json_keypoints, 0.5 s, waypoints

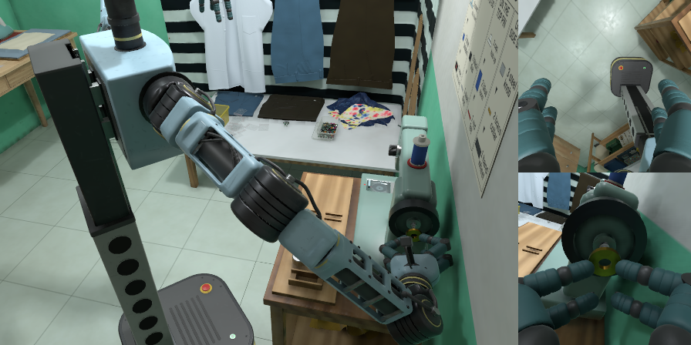R 425 -545 184, 74 66 -16, 67 -66 34, 18, tips 18 -17 109, 19 17 109, -19 14 107, -19 -14 107. L 381 291 475, 0 0 -100, 0 -100 0, 112, tips 19 66 131, 19 -66 131, -19 -66 131, -19 66 131. Base. Camera -116 -927 819, 36 72 -59, 87 -48 -5
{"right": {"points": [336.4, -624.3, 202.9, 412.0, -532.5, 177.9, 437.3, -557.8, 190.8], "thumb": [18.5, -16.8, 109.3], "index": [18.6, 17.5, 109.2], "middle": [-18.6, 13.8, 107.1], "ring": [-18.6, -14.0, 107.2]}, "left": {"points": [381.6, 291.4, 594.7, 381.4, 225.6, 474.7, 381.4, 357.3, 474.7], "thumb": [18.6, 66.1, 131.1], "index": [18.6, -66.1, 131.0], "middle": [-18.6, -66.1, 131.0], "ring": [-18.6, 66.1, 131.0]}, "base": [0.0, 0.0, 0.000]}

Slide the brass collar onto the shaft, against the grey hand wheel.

{"right": {"points": [342.3, -618.2, 203.3, 422.8, -531.3, 180.7, 438.3, -546.8, 188.6], "thumb": [18.5, -14.8, 108.3], "index": [18.6, 13.9, 107.2], "middle": [-18.6, 13.6, 107.3], "ring": [-18.6, -13.7, 107.4]}, "left": {"points": [381.8, 291.7, 594.7, 381.5, 225.7, 474.8, 381.4, 357.4, 474.6]}}
